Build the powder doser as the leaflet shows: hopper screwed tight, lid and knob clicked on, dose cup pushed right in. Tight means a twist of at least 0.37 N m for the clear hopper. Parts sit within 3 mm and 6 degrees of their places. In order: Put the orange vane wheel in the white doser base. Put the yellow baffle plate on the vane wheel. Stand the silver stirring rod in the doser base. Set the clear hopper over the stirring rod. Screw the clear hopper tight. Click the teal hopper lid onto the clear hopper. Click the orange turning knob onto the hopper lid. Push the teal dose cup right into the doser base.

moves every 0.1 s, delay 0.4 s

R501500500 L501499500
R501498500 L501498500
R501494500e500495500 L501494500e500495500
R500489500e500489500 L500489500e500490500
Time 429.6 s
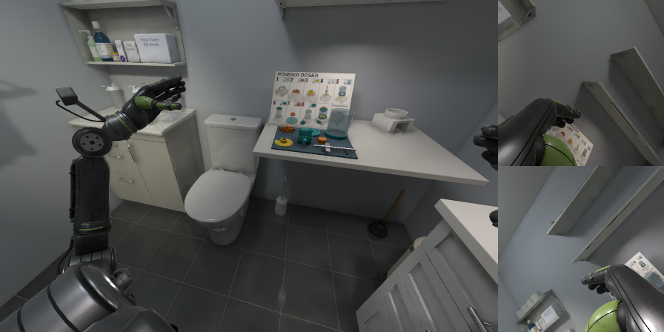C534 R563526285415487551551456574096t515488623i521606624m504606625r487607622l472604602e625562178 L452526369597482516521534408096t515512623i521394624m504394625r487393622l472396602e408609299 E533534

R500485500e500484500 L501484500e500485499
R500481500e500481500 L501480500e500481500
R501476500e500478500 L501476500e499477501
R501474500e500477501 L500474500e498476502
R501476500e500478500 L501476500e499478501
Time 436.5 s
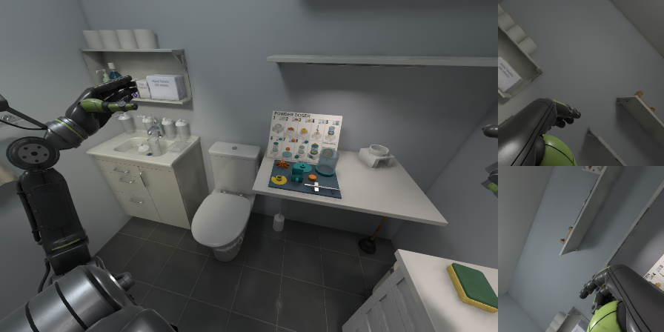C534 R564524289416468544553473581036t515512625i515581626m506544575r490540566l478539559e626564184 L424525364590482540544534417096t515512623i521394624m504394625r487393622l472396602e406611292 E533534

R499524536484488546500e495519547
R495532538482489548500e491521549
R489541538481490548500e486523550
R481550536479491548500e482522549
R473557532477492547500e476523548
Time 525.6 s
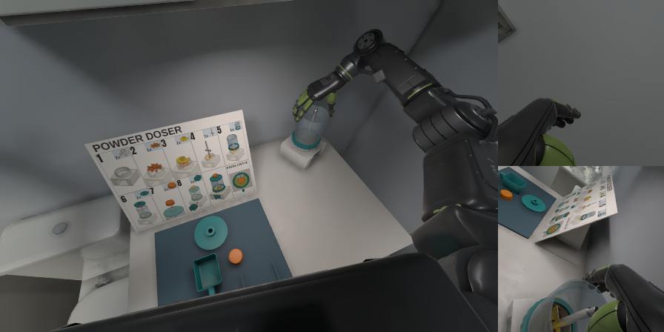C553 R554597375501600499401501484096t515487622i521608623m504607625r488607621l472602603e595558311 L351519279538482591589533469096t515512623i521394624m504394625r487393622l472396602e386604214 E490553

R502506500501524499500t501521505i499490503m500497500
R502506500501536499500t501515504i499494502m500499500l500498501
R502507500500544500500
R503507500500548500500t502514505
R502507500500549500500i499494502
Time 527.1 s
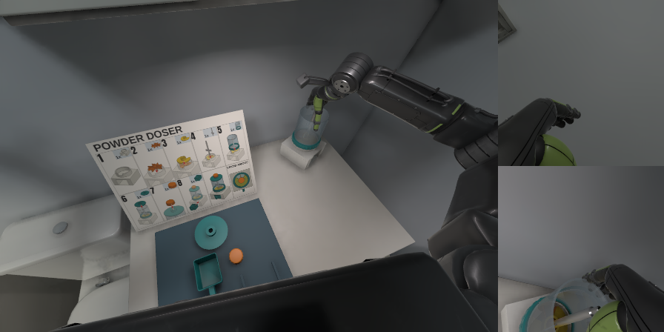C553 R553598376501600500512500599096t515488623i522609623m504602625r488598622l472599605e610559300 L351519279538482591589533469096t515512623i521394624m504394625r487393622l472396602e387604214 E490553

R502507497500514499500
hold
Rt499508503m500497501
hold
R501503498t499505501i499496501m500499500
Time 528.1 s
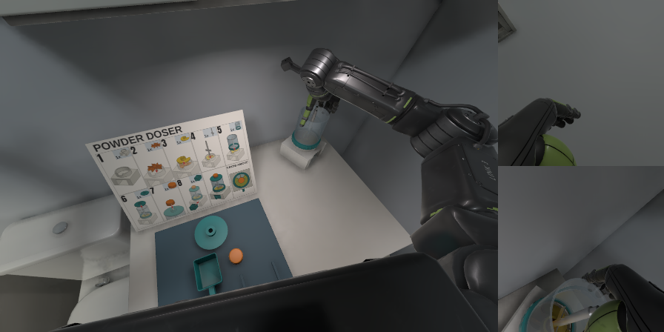C553 R554598376499600499571501570096t515484621i522609623m504602625r488598622l472599605e596561311 L351519279538482591589533469096t515512623i521394624m504394625r487393622l472396602e386604214 E490553

R502500499499463500500t499500499i499503498l500507496e528494480
R502500498499453501500
R502500498499449501500i500503498
R502500498500449501500i500504497
R501500498500450501500i500505497
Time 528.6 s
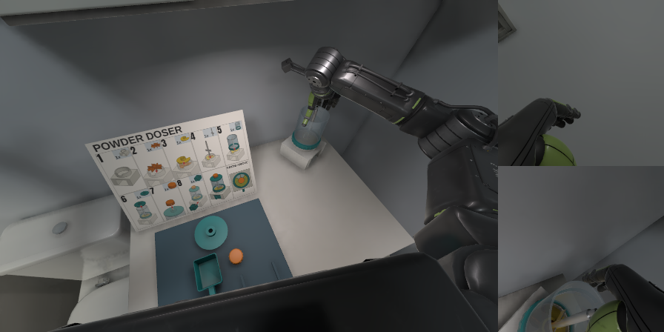C553 R553597376501600499554500584096t516481619i522609623m504611622r488611620l472607600e599560309 L351519279538482591589533469096t515512623i521394624m504394625r487393622l472396602e387604214 E490553

R500499498499452501500i501505496
R500499499499453502500i501504496
R501499499499454502500i500501498
R501499499500454501500i500499500
R501499499500452501500
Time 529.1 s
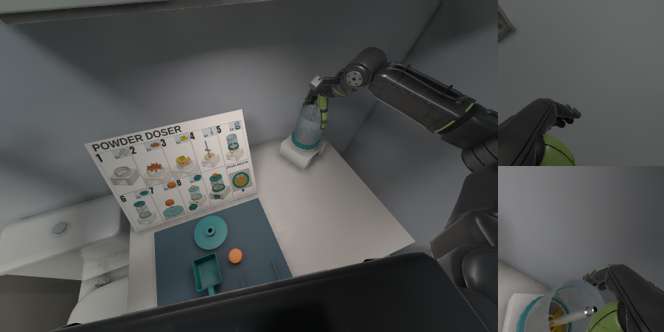C553 R554597376502600499466502594096t515482620i521610622m504612622r488613619l472609599e611559297 L351518279538482591589534469096t515512623i521394624m504394625r487393622l472396602e386604214 E490553

R501500498500449501500i500499501e472501526
R500499498500452501500
R500498499500459500500
R500498498500474500500
hold
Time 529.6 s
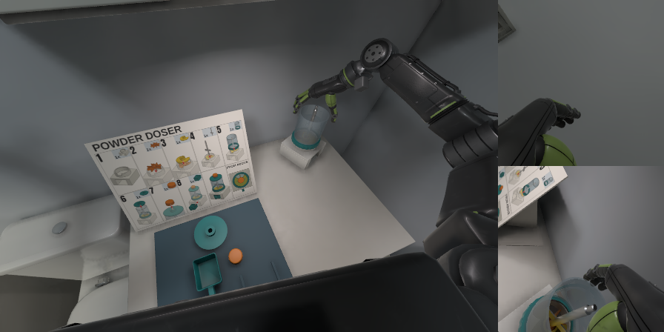C553 R554597376501600499406502534096t515482620i521611620m504612622r488613619l472609599e607561302 L351518279538482591589534469096t515512623i521394624m504394625r487393622l472396602e386604214 E490553

R502499499500498500500
hold
R501500499
hold
Rt500502502i500498502m500497502r500495502l500495503
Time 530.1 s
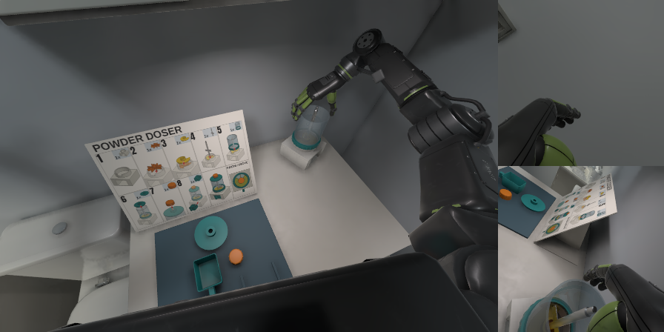C553 R554597375501600499401501484096t515482620i521611621m504612622r488613619l472609599e594560311 L351519279538482591589533469096t515512623i521394624m504394625r487393622l472396602e386604213 E490553

Rt500504503i500496503m500496503r500494503l500492505
R501500499501501500500t500505503i500494503m500496503r500494502l500494504
R501500498501502500500t500507503i500492503m500495502r500495501l500498501
R501500498500502500500t500507502i500498501m500494501r500494500l500499501
R501502499t500501500m500494500r500495500l500496502
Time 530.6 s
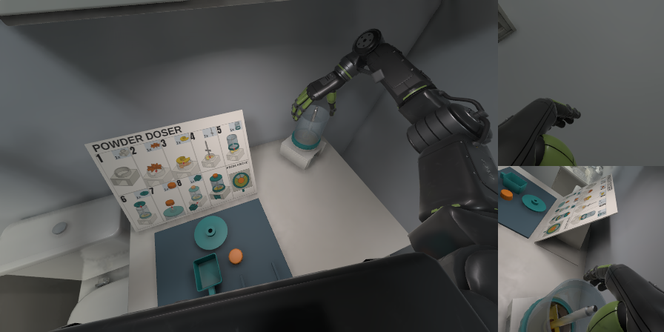C553 R554597375501600499401501484096t515483621i521611622m504611623r488610620l472606601e594560312 L351519279538482591589533469096t515512623i521394624m504394625r487393622l472396602e386604214 E490553

R501504499500503500500t501500500m500495500r500495500l500496502
R501505499500511500500m500495500r500494500l500498501
R501505499500522499500t501500500m500495500r500494500l500499501
R502505499501534499500t501505501i499496501m500499500r499500500
R502505499501543499500t501518504i499490503m500497500
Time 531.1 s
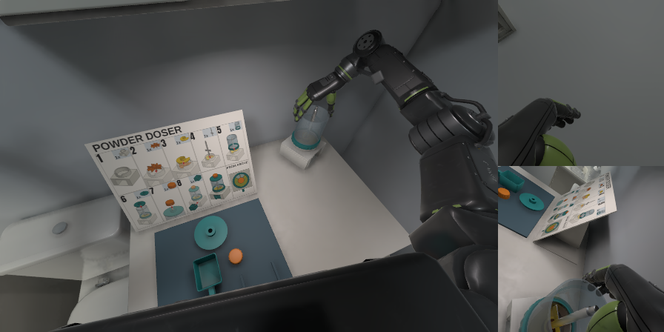C553 R554598375501600500401501486096t514487622i521608623m504602625r488601621l472600605e595560311 L351518279538482591589534469096t515512623i521394624m504394625r487393622l472396602e386604214 E490553

R502505499501547500500t501531505i499484504m500493501l500501500
R501506499501548500500t502534505i499482505m500489501r500501500
R501507500501548500500t502532504
R501508500501548501500t503530504i499481505m500488501
R501508500501549501500i499479505
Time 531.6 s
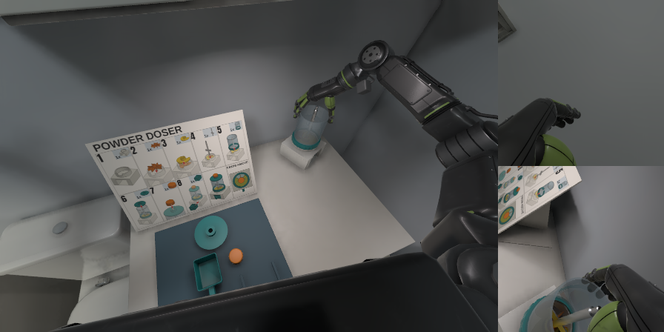C553 R554599375502600500409502540096t514489623i521606624m504601625r487598621l472597606e605563303 L351519279538482591589534469096t515512623i521394624m504394625r487393622l472396602e386604214 E490553

R501508500501548500500
R501508500501548500500
R501508500501548500500
R501508500502549499500t505532504i498483504m499489500
R501507500502547499500
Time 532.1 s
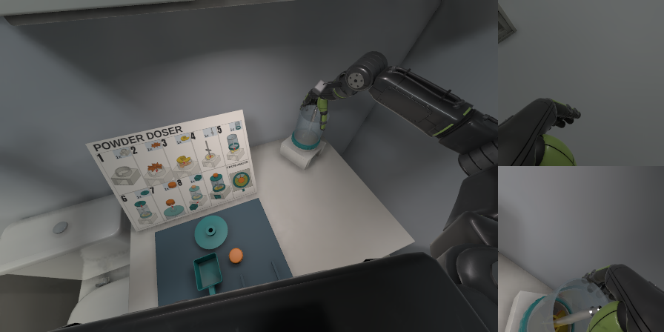C553 R553599376502600499474501596096t513489623i522606624m505601626r487598621l472598606e612561297 L351519279538482591589533469096t515512623i521394624m504394625r487393622l472396602e386604214 E490553

R501507499502541499500
R501507499502530498500
R501507499502516498500
hold
hold
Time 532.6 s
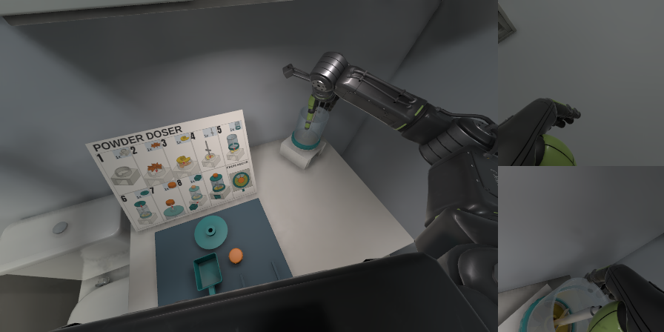C553 R553599376500600498556502583096t513490623i521606624m504601626r487598621l472598606e600564307 L351519279538482591589533469096t515512623i521394624m504394625r487393622l472396602e386604214 E490553

hold
R501499499t502519503i500489503m500493500
R502493500t500503501i500498501m500499500
R502492500t499498500i500502499m500502500r500502500l500501499
R501492499502498498500t499497499i500503498m500504500r500504500l500503498
R501496498500485499500t500495498i500510494m500509498r500512498l500508495
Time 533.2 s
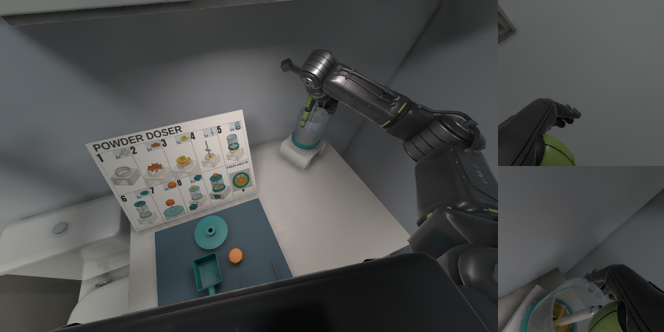C553 R553599376499600499572502570096t514490623i521606624m503601626r487598621l472598606e595565311 L351519279538482591589534469096t515512623i521394624m504394625r487393622l472396602e386604214 E490553

R501500498499469499500t501493496i500515491m500509497r500512497l500510494e524495484
R502501498499457500500t501495497i500514491
R502500498499451500500t501499499i500502498
R502500498499448501500i500493502
R501500499499447501500i500493504
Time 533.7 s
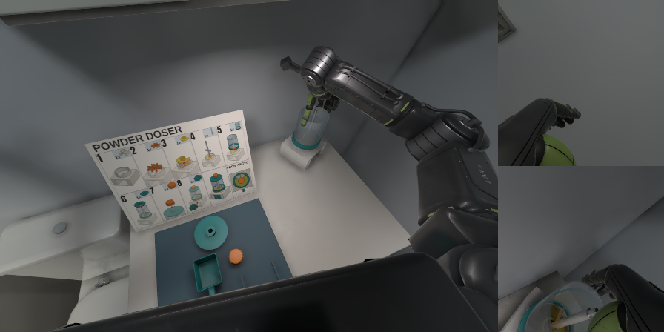C553 R554597376501600499565500576096t514486622i521608623m503606625r487604621l472602603e597564310 L351519279538482591589533469096t515512623i521394624m504394625r487393622l472396602e386604214 E490553

R501500499499450501500l500501500
R501499499499452501500
R501499499499454501500i500499500
R501499499499455501500
R501499498499453501500e484501517
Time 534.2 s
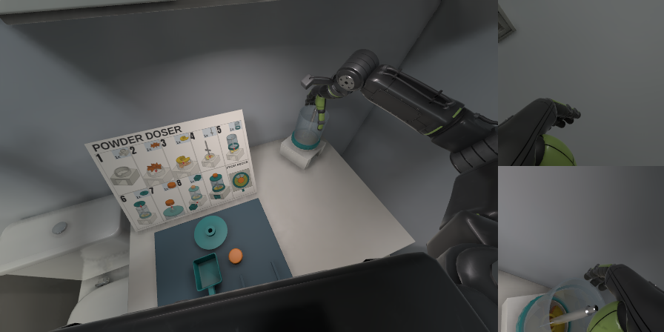C553 R554598376503600499482502598096t515482620i521613620m503612623r487612619l472609599e610562298 L351518279538482591589534469096t515512623i521394624m504394625r487393622l472396602e386604214 E490553

R501499498499449501500
R500499499500450501500
R500499499500456500500
R500499498500467500500
R501499498500483500500
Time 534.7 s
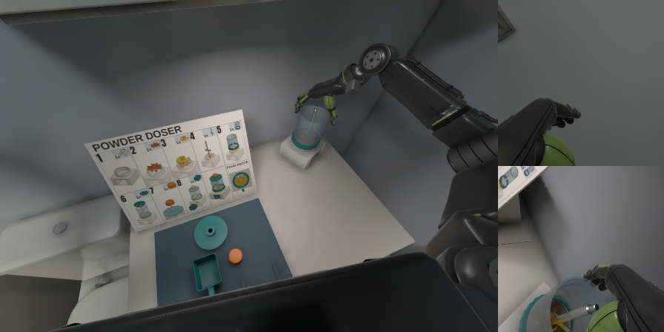C553 R554598375503600499413503549096t515482620i521611621m503612623r487612619l472610599e608563300 L351518279538482591589534469096t515512623i521394624m504394625r487393622l472396602e386604214 E490553

hold
hold
R501499499
Rt500505503i500496503m501494503r500496503l500493505
R500500499500501500500
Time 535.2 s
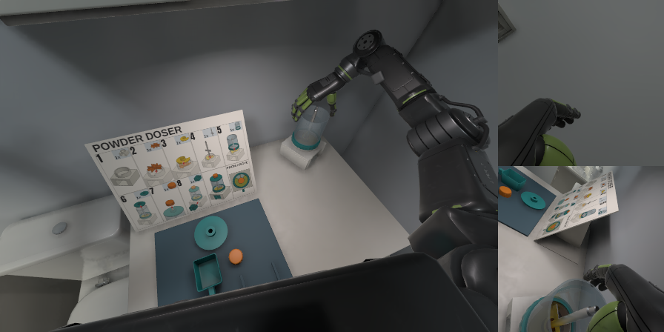C553 R554598375502600501401502484096t515482620i521611621m503612623r487612619l472610599e594562311 L351519279538483591589533469096t515512623i521394624m504394625r487393622l472396602e386604213 E490553

R500500499500502500500t500506503i500494503m500494502r500495502
Rt500506502i500497501m500495500r500493501l500497502
R502500499500501500500t500501501m500495500r500494500
R502502499500502500500m500495500r500495500
R502505499500507500500m500499500r500496500
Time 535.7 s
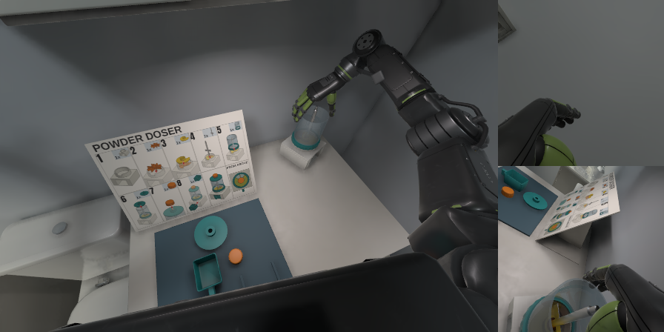C553 R554598375502600501401502484096t515485622i521609623m504607625r487609621l472604602e594562311 L351519279538482591589533469096t515512623i521394624m504394625r487393622l472396602e386604214 E490553

R501507499500517500500t501514504i500495502m500497501
R501507499501528500500t501528506i499488503m500494501l500499501
R502508499501539500500t502539506i499482505m500491501
R501509500501546501500t502536505m500490500
R501510500501548501500t502534504i499480505m500487500r500499500
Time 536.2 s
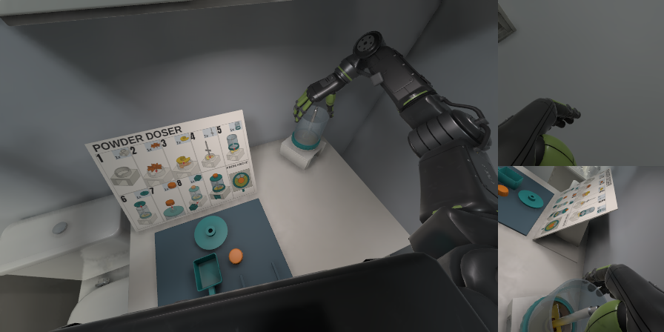C553 R554599375502600501401502490096t514484621i521608623m504603625r487601621l472601604e596563310 L351519279538482591589533469096t515512623i521394624m504394625r487393622l472396602e386604214 E490553

R501511500500547500500t502532504i498477506l500501500
R501511500500543501500
R501511500501538501500
R502512500501531500500t502535504i499480505m500489501l500498501
R503512500500525500500
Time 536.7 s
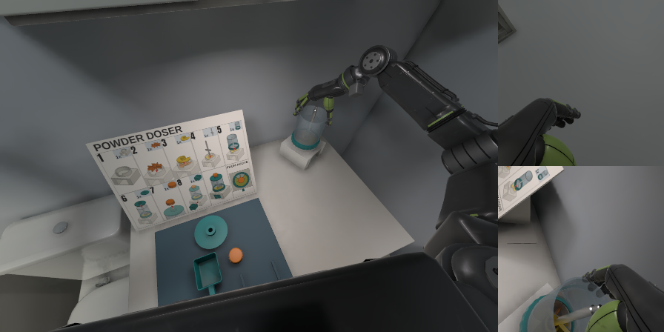C553 R554599376502600501418501557096t514491624i522609623m504603625r487599621l472600605e609565300 L351519279538482591589534469096t515512623i521394624m504394625r487393622l472396602e386604215 E490553

R503512499500522500500l500498501
R503512499501522500500
R504512499501523500500t504536504l500501499
R504512499500522500500
R504512499500517500500
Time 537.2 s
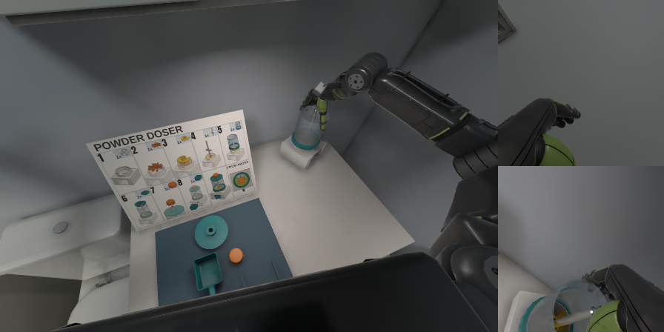C553 R553599376502600500468500595096t512489623i522608623m504601626r487599621l472598606e612564297 L351519279538482591589533469096t515512623i521394624m504394625r487393622l472396602e387604215 E490553

R505512499500512499500
R505512498500510499500
R505512498500510499500
R505513498499510500500
R505512498499510500500
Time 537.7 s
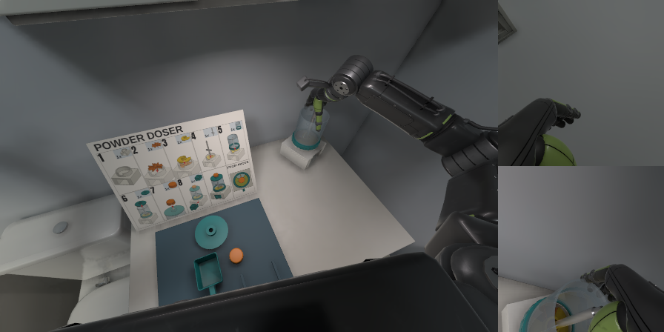C553 R553599376501600501501499600096t505489622i525608624m505601626r487599621l473595607e609565300 L351519279538482591589533469096t515512623i521394624m504394625r487393622l472396602e387604214 E490553

R505512498500510499500
R502500500500498500500
hold
R502501500t508535505i495481505
Rt504535505i496482505m501491500
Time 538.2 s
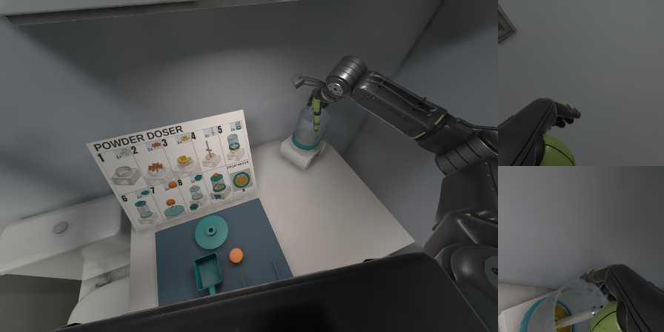C553 R553599376501600501514499599096t504490622i526608624m505601626r487599621l473595607e607566302 L351519279538482591589533469096t515512623i521394624m504394625r487393622l472396602e387604214 E490553

Rt503535504i497482504
R501500500500501500500t502521504i498490503m500494500l500502499
R501497500500498500500t501504501i500498501m500499500l500501500
R500494499501497500500t501498499i500502499m500502500r500502500l500502499
R500494499t501496498i500504498m500504500r500504500l500504498
